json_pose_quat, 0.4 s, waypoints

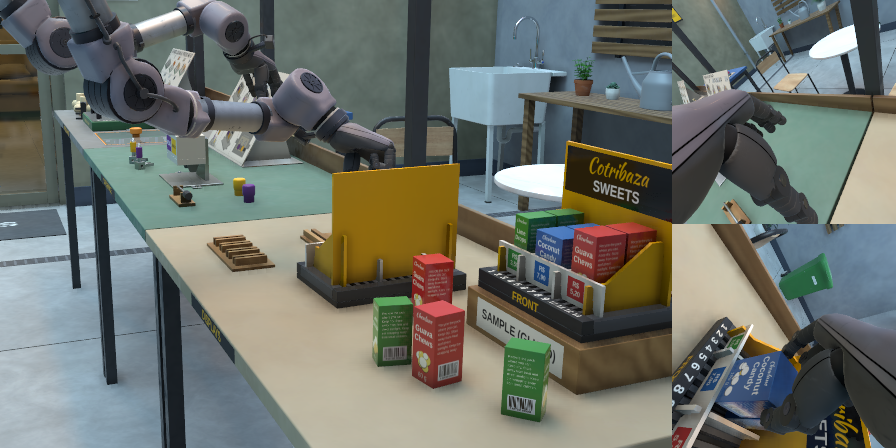R 564 -354 138, -13 -44 -89, 91 -41 7, 36, tips 14 10 124, 23 76 126, 5 45 63, -12 42 56, -28 39 51. L 687 98 252, 23 -4 -97, -83 -54 -17, 96, tips 15 12 123, 26 -105 124, 5 -106 125, -16 -106 122, -40 -102 103. Base. Camera -436 -1341 460, 65 72 -25, 74 -67 1
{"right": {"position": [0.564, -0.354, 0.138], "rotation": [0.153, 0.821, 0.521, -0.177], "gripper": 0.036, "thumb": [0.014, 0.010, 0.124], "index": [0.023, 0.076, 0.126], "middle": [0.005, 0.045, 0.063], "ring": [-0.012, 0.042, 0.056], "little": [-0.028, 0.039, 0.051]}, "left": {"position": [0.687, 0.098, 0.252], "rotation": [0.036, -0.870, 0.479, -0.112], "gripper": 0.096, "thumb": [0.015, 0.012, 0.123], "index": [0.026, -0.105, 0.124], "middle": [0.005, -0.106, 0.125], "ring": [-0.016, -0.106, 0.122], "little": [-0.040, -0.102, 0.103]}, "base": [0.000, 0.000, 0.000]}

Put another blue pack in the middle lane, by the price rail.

{"right": {"position": [0.563, -0.356, 0.108], "rotation": [0.156, 0.820, 0.522, -0.176], "gripper": 0.021, "thumb": [0.016, 0.021, 0.123], "index": [0.022, 0.065, 0.124], "ring": [-0.012, 0.043, 0.056], "little": [-0.027, 0.040, 0.051]}, "left": {"position": [0.687, 0.099, 0.252], "rotation": [0.037, -0.869, 0.480, -0.112]}}
